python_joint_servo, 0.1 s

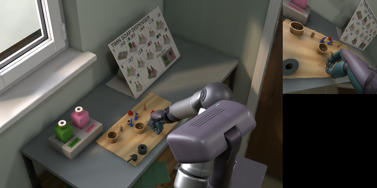R joints 90 37 34 111 -3 5 -29, 345 -408 32, 1 0 -100, 82 -57 0, 5, tips 15 37 124, 24 59 125, 6 56 125, -9 40 58, -21 40 53. Torso joints 607. Base. Camera -155 716 1354, 34 -66 -67, -89 -45 -1
arm.servo_j([1.570, 0.646, 0.587, 1.931, -0.060, 0.080, -0.513])
arm.gripper.move(0.005)
arm.move_thumb(0.015, 0.037, 0.124)
arm.move_index(0.024, 0.059, 0.125)
arm.move_middle(0.006, 0.056, 0.125)
arm.move_ring(-0.009, 0.040, 0.058)
arm.move_little(-0.021, 0.040, 0.053)
torso.move(0.607)
base.move(0.000, 0.000, 0.000)

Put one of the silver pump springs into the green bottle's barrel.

arm.servo_j([1.583, 0.620, 0.603, 1.930, -0.054, 0.107, -0.509])
arm.gripper.move(0.000)
arm.move_thumb(0.016, 0.047, 0.120)
arm.move_index(0.023, 0.052, 0.123)
arm.move_middle(0.006, 0.052, 0.123)
arm.move_ring(-0.010, 0.041, 0.057)
arm.move_little(-0.021, 0.040, 0.052)
